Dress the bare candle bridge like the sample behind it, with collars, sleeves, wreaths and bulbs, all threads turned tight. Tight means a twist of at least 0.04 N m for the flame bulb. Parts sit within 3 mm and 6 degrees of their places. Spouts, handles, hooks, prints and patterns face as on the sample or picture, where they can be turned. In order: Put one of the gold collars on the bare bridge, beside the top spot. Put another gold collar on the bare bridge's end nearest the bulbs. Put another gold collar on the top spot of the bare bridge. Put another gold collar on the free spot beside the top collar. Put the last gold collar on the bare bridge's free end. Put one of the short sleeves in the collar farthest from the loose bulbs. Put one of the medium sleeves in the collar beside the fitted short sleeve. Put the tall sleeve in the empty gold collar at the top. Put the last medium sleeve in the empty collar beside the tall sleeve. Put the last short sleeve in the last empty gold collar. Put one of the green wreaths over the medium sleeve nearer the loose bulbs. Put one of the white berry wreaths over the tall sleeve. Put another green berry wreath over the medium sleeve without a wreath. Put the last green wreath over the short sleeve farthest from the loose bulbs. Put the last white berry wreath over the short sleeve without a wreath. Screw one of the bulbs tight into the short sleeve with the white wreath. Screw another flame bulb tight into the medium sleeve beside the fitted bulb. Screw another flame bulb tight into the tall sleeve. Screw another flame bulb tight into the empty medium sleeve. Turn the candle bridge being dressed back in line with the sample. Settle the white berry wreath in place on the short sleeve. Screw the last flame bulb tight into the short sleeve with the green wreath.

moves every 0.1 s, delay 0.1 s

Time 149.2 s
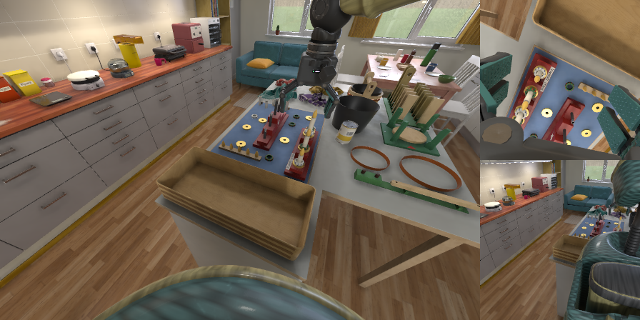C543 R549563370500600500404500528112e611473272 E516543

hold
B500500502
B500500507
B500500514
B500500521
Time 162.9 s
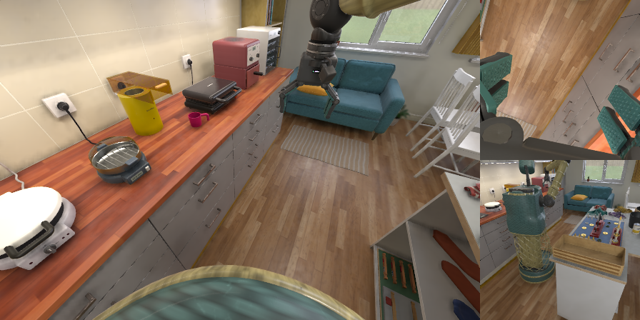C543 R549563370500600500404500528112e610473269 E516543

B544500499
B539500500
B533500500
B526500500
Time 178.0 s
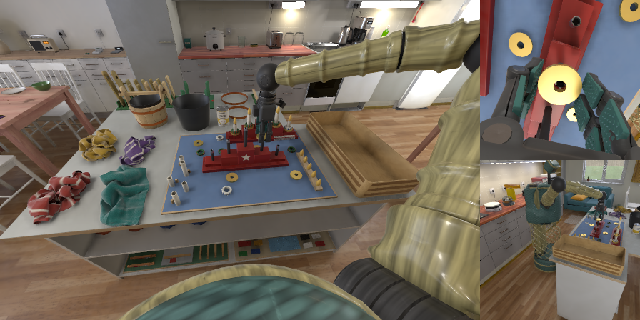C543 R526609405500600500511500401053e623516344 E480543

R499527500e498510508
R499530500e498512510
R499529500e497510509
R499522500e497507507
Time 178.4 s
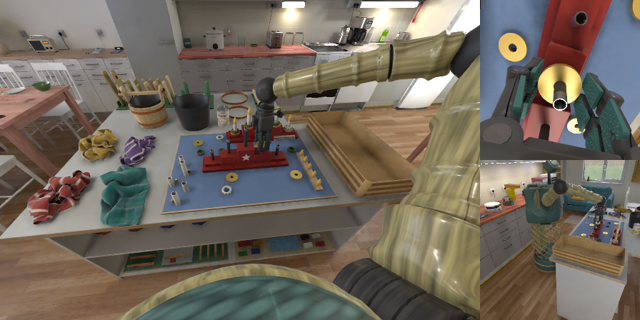C543 R526621405500600500511500401052e622520347 E480543

R499515499
R500507499
hold
hold
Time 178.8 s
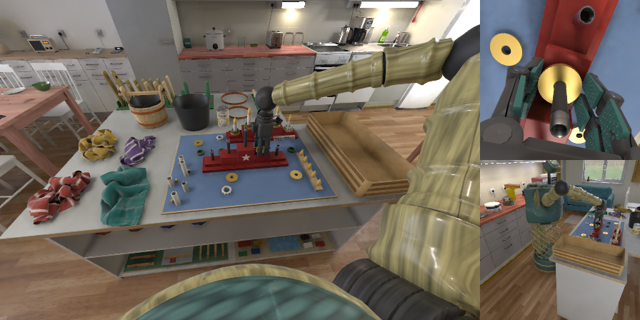C543 R526627405500600500511500401052e621522349 E480543

hold
hold
R499500500500500500518
hold
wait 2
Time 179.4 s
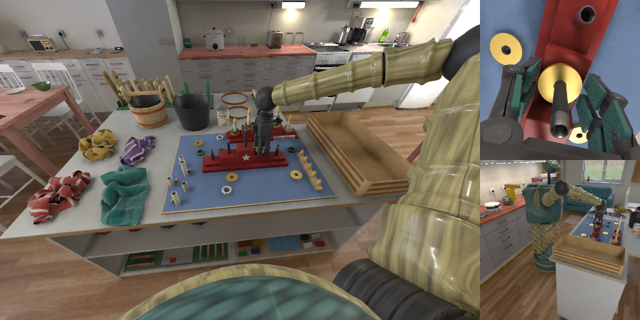C543 R526627405500600500511500401068e621522349 E480543

R500498500
R500490500
R500480499
R502467497
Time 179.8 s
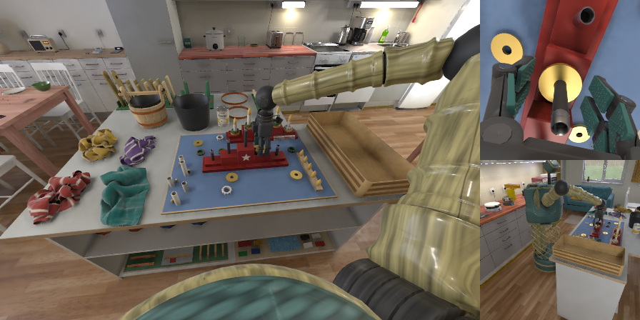C543 R526625405500600500511500401071e622521348 E480543

R505457495e512491484
R511457492e517494481
R517464489e521497480
R522479486e524503480
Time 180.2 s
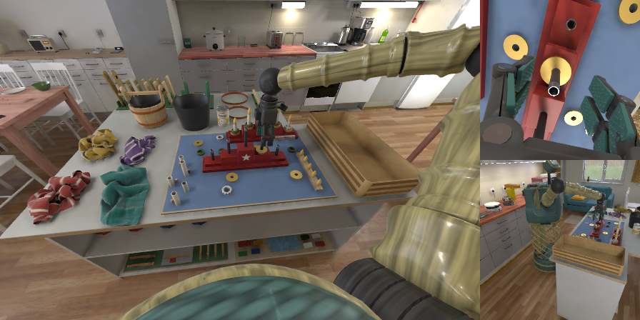C543 R529609404500600501511501401071e627518342 E480543

R526493484e528510480
R532509481e532520480
R536521478e536528479
R535529477e537535479
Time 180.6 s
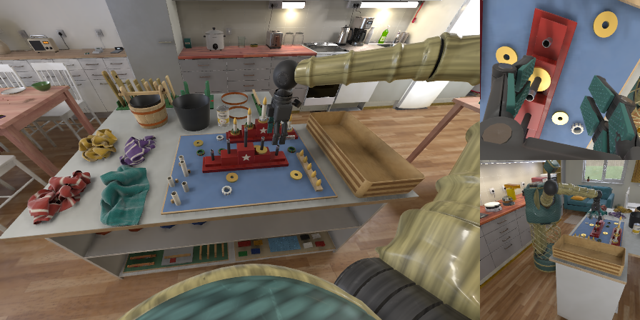C543 R540606397500600500511501401071e639522333 E480543

R534533478e534539480
R532536480e532541480
R529538482e529544481
R524540484e523543485
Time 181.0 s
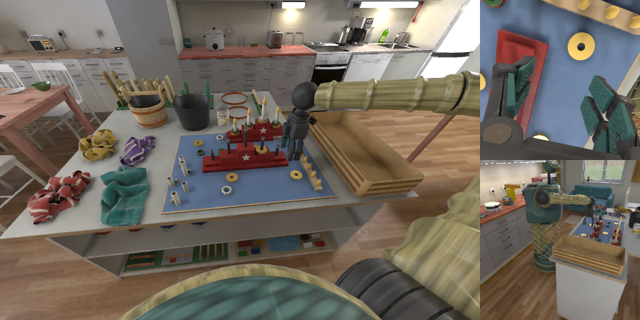C543 R555619387499600500511500401071e655539324 E480543

R519540488e518543489
R511532493e511536495
R504523496e505521499
R500511499
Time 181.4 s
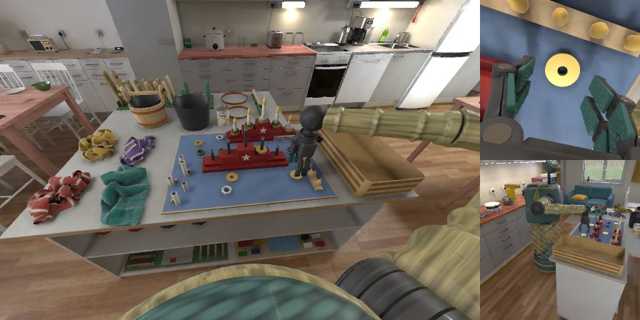C543 R563636382500600500511500401071e663558318 E480543

hold
R499499499
hold
hold
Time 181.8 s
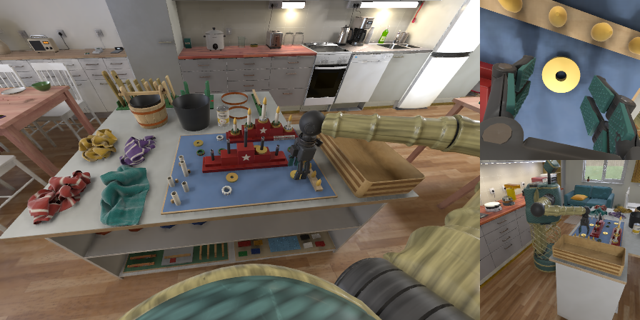C543 R564639382500600500511500401071e664559319 E480543

hold
hold
R499499500
hold
hold
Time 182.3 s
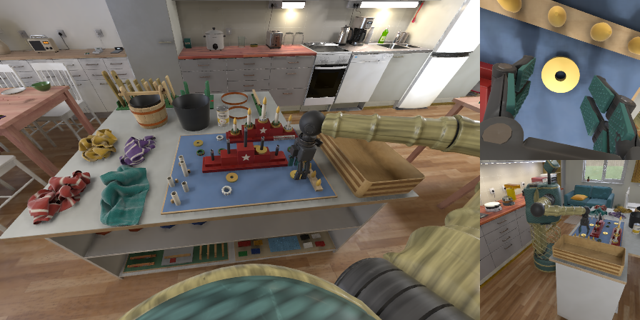C543 R564639382500600500511500401071e663559319 E480543

hold
R501506500
R502513500
R502515500500501500500
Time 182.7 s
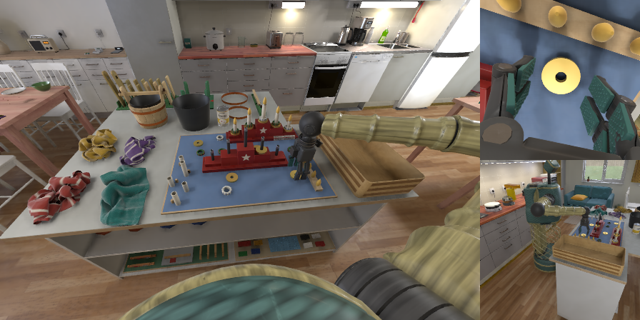C543 R564640382500600500511500401071e663559319 E480543

R501512500
R499507500
hold
hold
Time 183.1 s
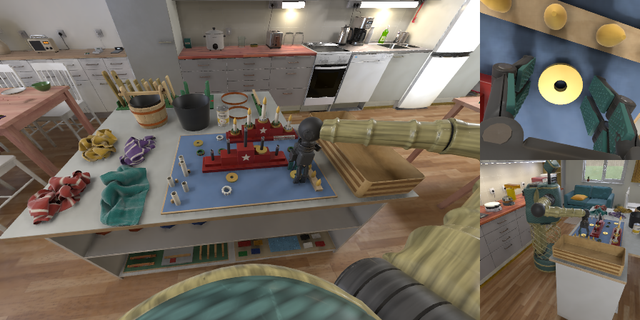C543 R564645382500600500511500401071e663560319 E480543

hold
R500499499500500500480
hold
hold
hold
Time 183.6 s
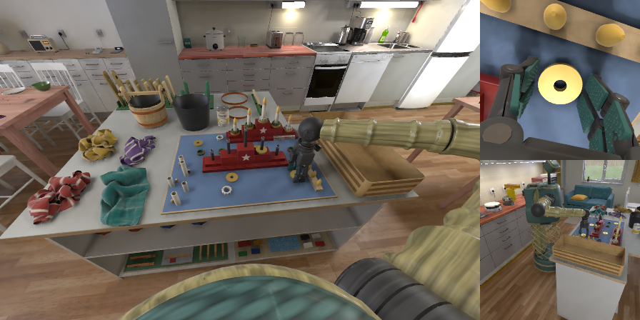C543 R564645382500600500510500401052e663560319 E480543

R499495500
R499487500
R498474502
R496461504
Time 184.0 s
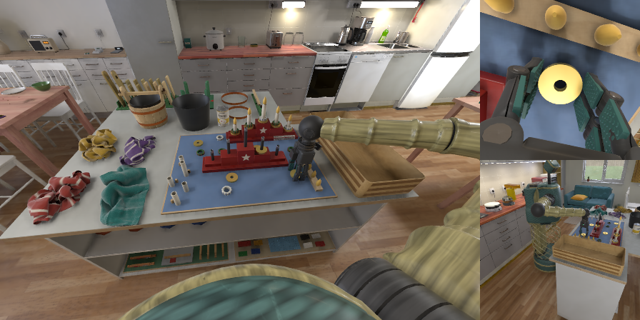C543 R564642382500600500511500401052e663560319 E480543

R492454509e492478505
R486453517e485465512
R479460525e475454520
R473470533e466451527
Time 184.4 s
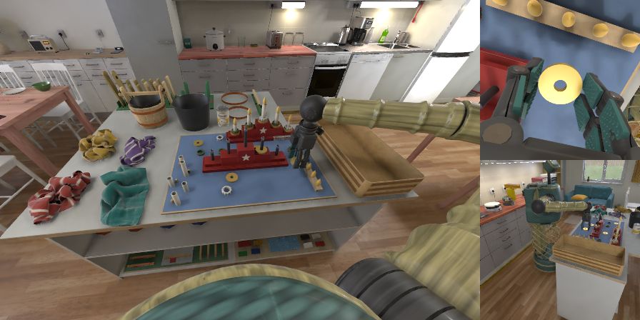C543 R561624386500600500511500401052e660551321 E480543

R470482538e461457531
R469493539e460466532
R475502531e467479527
R485509519e480492517
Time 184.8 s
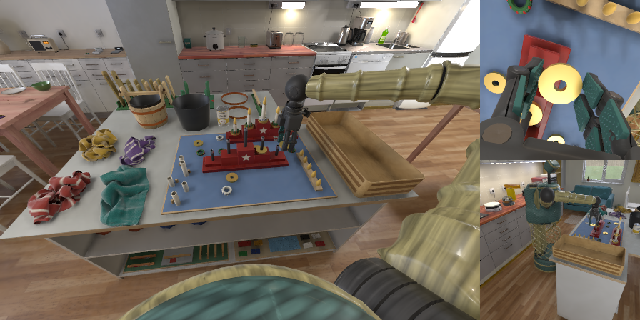C543 R549616402500600500510499401052e644532334 E480543

R494509509e491500509
R499505503
hold
hold
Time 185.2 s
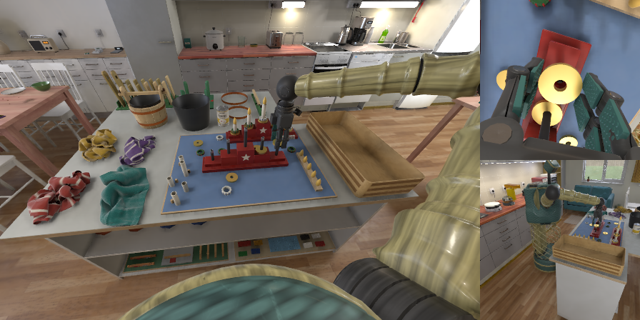C543 R545619407500600500510500401052e638529339 E480543

hold
hold
hold
R500500499
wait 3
R499504500
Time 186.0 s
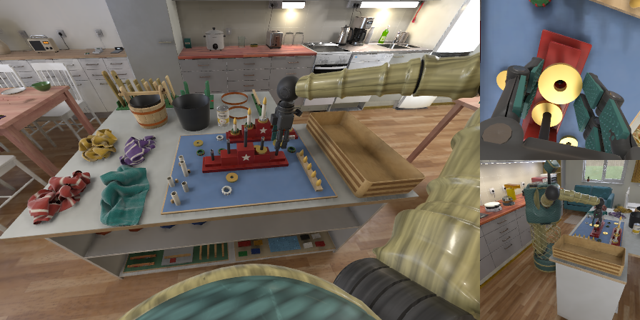C543 R545619407500600500510500401052e639530338 E480543

R499509500
R500513500
R500516499
R499523499
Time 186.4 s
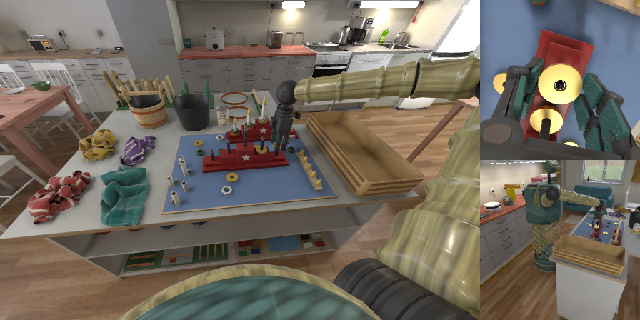C543 R545623407500600500510500401052e638530339 E480543

R499528500e497509508
R499525500e498509507
R500518499e498506505
R500508499e499503502
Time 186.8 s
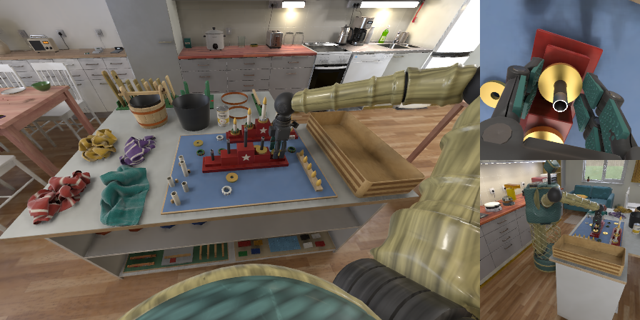C543 R545634407500600500510500401052e637533342 E480543

hold
hold
hold
R500500500500499500518
hold
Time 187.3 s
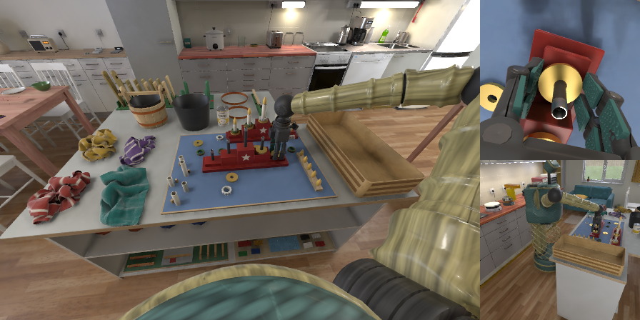C543 R545635407500600500511500401052e637534343 E480543

hold
hold
R499494499
R499484499500501500500
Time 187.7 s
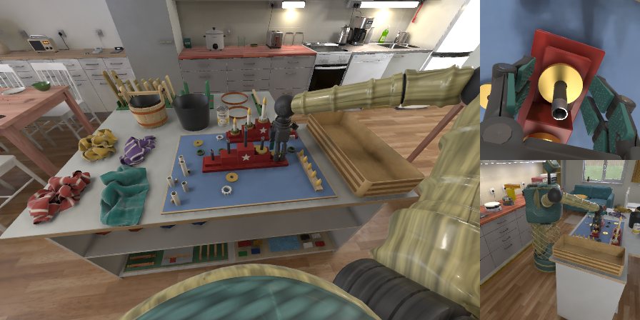C543 R545635407500600500511500401070e637534343 E480543

R498470501500503500500
R497456503500505500500e501487492
R494451505500509500500e497483493
R491451508500515499500e491479496
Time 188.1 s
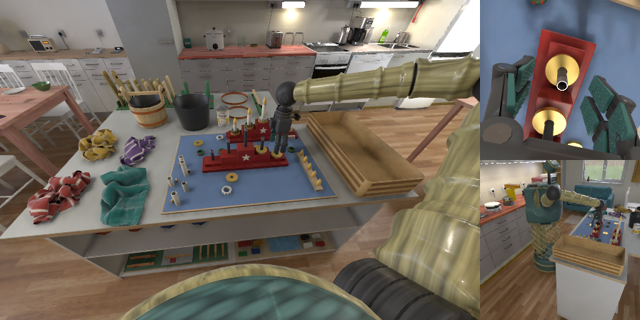C543 R544621408500600500505500400070e637530340 E480543

R487457512500521499500
R484466515500527500500
R482477517500531500500
R482487519500533500500e473481511
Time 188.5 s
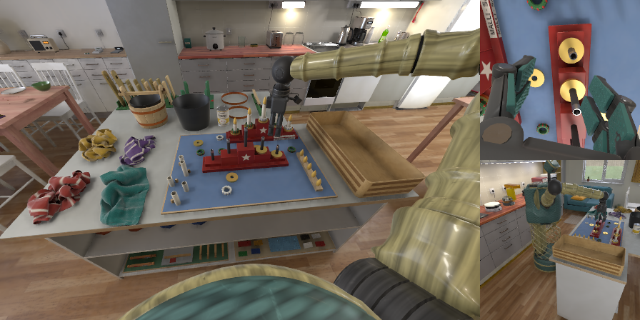C543 R539604414500600500471500404070e631520340 E480543

R481497520500533500500e472485513
R481505519500533500500e471487514
R482514518500532500500e472491515
R483524517500530501500e473496516
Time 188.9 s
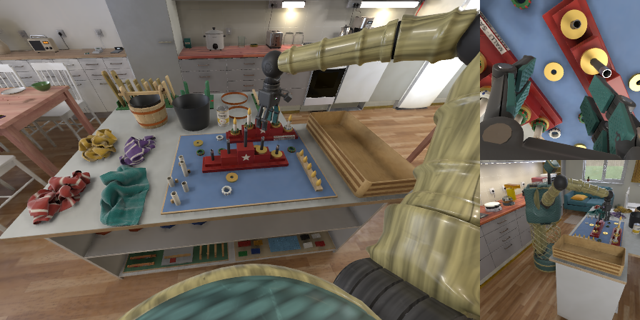C543 R531604422501600500429500429070e619513345 E480543

R486535515501525501500e475502517
R489545511501520500500e479508518
R492550508501514500500e483513519
R495552504500508500500e487516518
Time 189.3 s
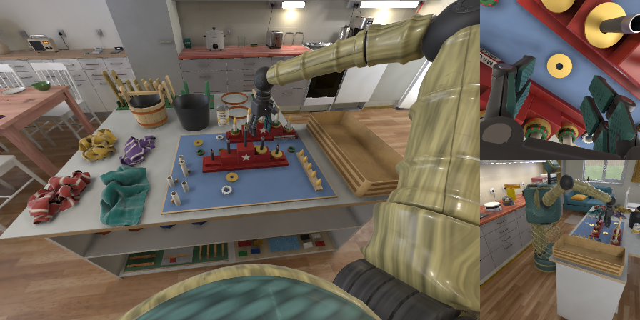C543 R525620428501600500409500458070e607513353 E480543

R498547502500504501500e491516515
R500534500501502501500e495513510
R500519499e498508505
hold
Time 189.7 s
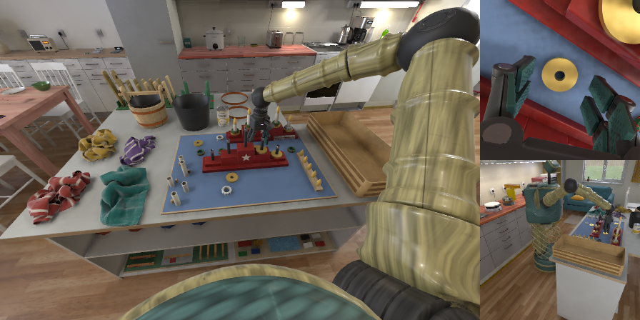C543 R525637429500600500407500464070e602520359 E480543

R499501499
hold
hold
R500507501
R500513501
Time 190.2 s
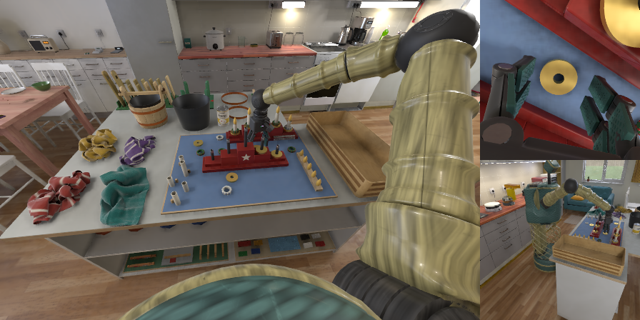C543 R525638429500600500407500464070e602520360 E480543

R500515501
R500512500
R500507499
hold
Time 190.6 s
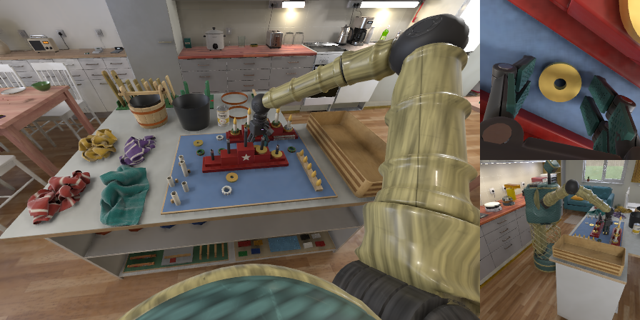C543 R525644429500600500407500464070e601522361 E480543

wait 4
R499499500
hold
hold
hold
R499500500500500500480
hold
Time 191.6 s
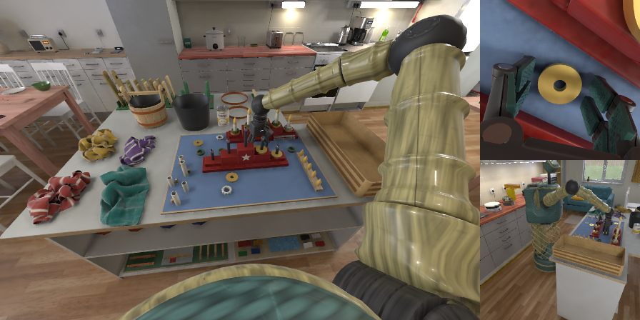C543 R525644429500600500407500464070e601522362 E480543

hold
R500499499
hold
hold
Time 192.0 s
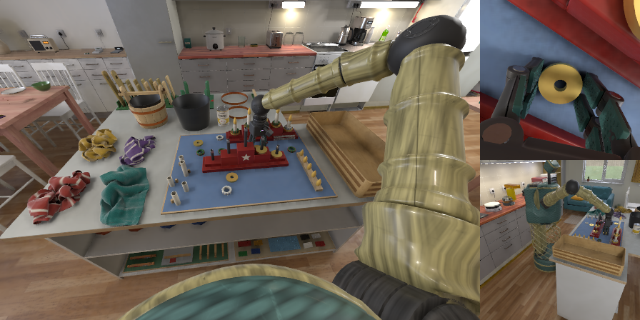C543 R525644429500600500407500464053e601522362 E480543

R500496500
R500488500e503498498
R499477499e505493494
R499466498e506488490
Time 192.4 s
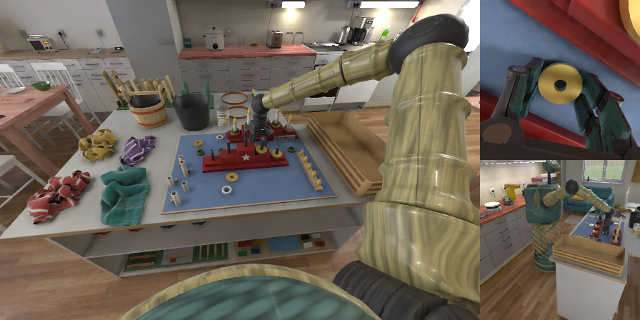C543 R525642429500600500407500464053e601522361 E480543

R499458498e506484487
R498452497e506482486
R497449496e506481485
R496449494e504481485
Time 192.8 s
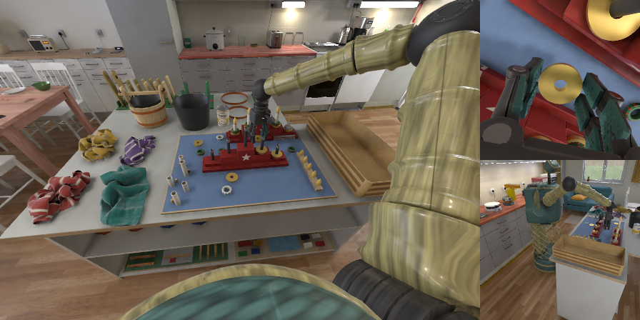C543 R524625429500600500407500464053e604515356 E480543

R494449492e503481485
R492450489e502481485
R490454484e500481485
R487458479e499481485
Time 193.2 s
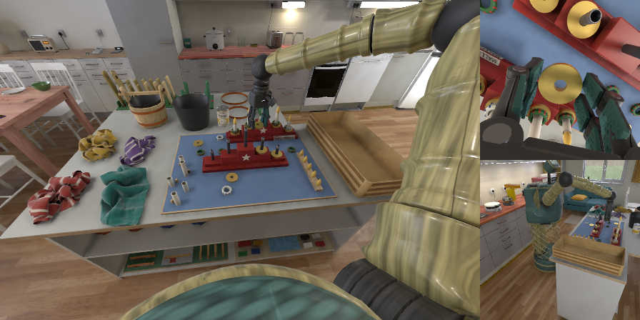C543 R522604425499600501407500464053e606507349 E480543

R483467474e497483487
R478476468e495484489
R477488465499500499500e494486491
R478498467e493489494
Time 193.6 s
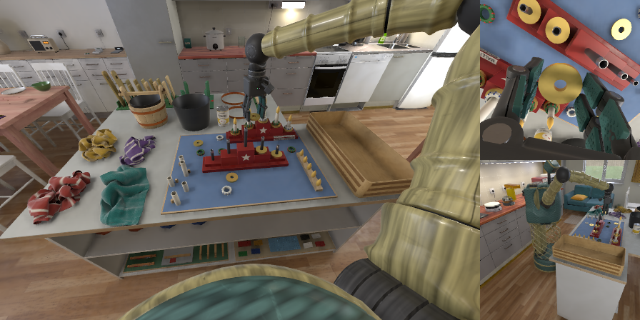C543 R515589415500600501407500464053e606499343 E480543

R483506474e494494498
R490511485
R496511494
hold
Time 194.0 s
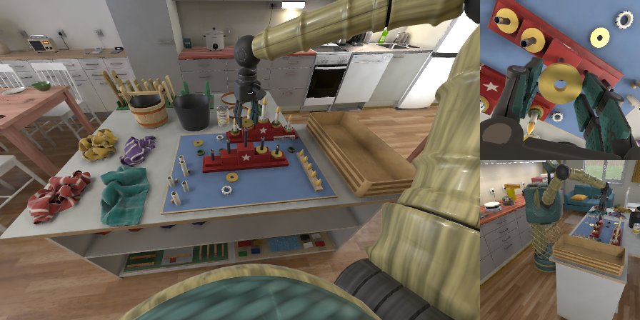C543 R508591404501600500407501464053e603496341 E480543

hold
hold
hold
R500504501
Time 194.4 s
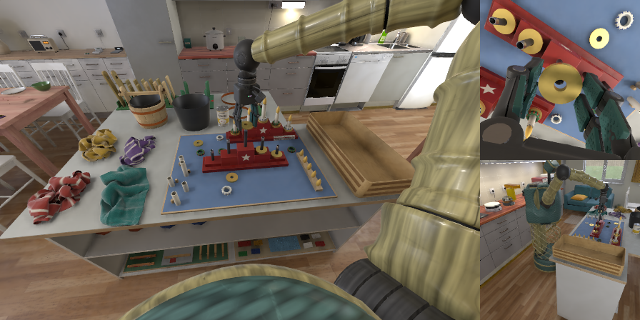C543 R508592403500600500407500464053e603496342 E480543

R500508501
R500511500
R499512500
R499518500
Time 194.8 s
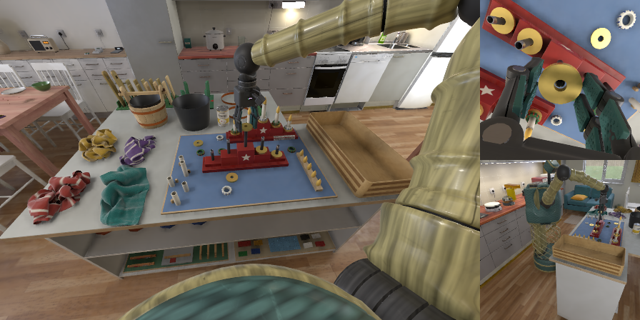C543 R508595404500600500407500464053e603497342 E480543

R500524500e499509509
R500528500e499511510
R500529500e497510510
R499529499e496508510
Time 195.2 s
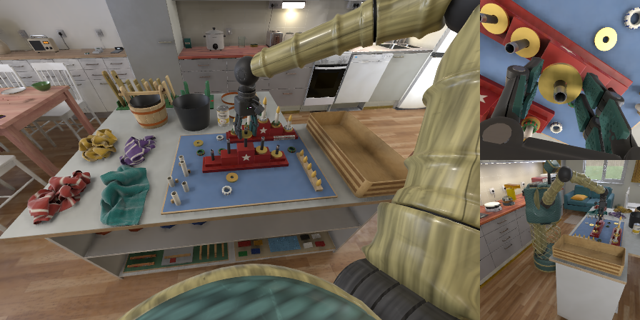C543 R508605404500600500407500464053e602500346 E480543

R499527499e496508509
R500521499
R500514500
R500506499
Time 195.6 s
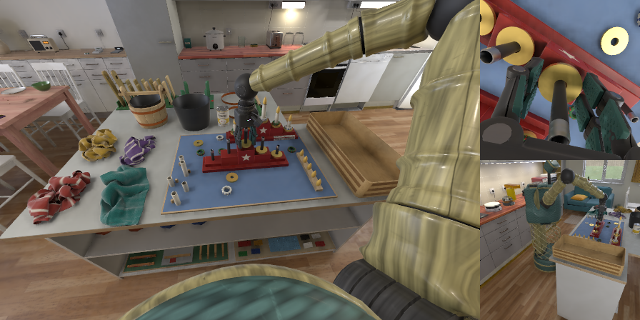C543 R508616404501600500407500464053e600503350 E480543

hold
hold
R500500500500500500517
hold
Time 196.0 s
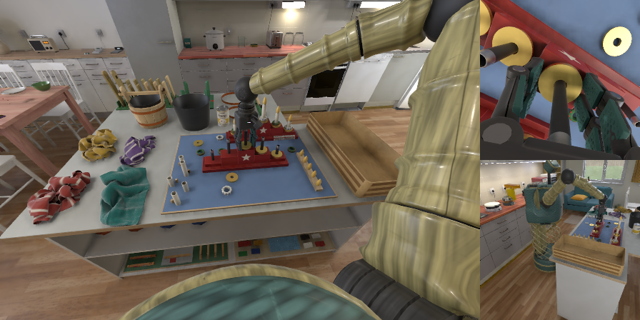C543 R508618404500600500407500464053e599504350 E480543

hold
hold
R499498499
R499490500
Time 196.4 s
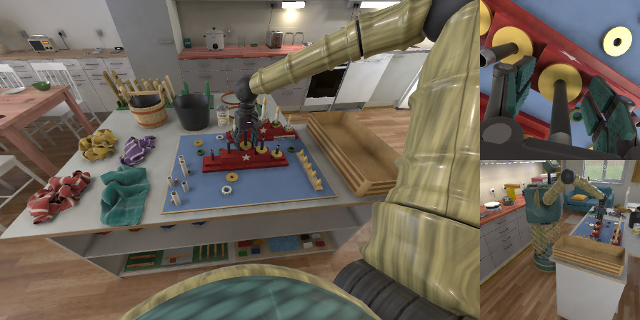C543 R508618404500600500407500464070e599504350 E480543

R500480500
R500467499e508491489
R498457497e509489486
R496452494500501500500e505485484
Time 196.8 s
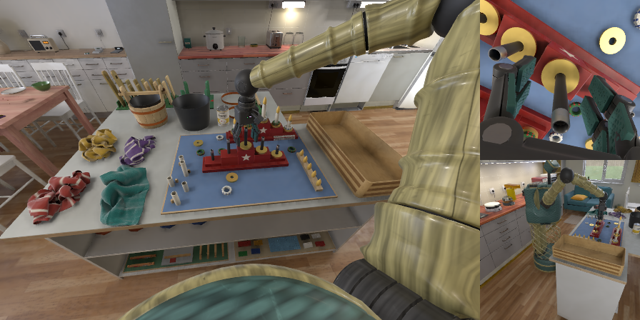C543 R508610404500600500407500464070e601501347 E480543

R493454489500503500500e502482482
R488466481500505500500e497482485
R484481474500506500500e493484488
R482497471500507499500e489486492
